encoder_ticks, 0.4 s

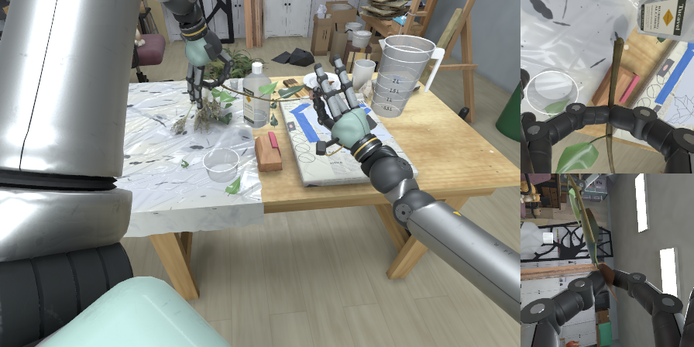R joints 70 1 -91 66 24 14 66, 640 313 290, 28 91 30, -24 -24 94, 1, tips 0 -10 143, 23 89 140, 0 9 147, -23 89 140. L joints 139 22 134 73 45 43 -25, 597 591 246, 30 -6 -95, 91 -27 30, 0, tips 0 10 129, 23 -78 145, 0 -4 131, -23 -79 145. Torso joints 665. Camera 119 55 594, 56 46 -70, 63 -77 0
2843,2055,1010,2795,2325,2208,2798,1,0,-10,143,23,89,140,0,9,147,-23,89,140,3626,2294,3578,2875,2561,2540,1767,0,0,10,129,23,-78,145,0,-4,131,-23,-79,145,665

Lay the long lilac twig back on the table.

2787,2006,1069,2740,2384,2290,2832,0,0,11,131,23,82,143,0,-29,120,-23,82,143,3622,2340,3588,2834,2612,2560,1791,1,0,-6,116,23,-78,145,0,19,112,-23,-77,145,665
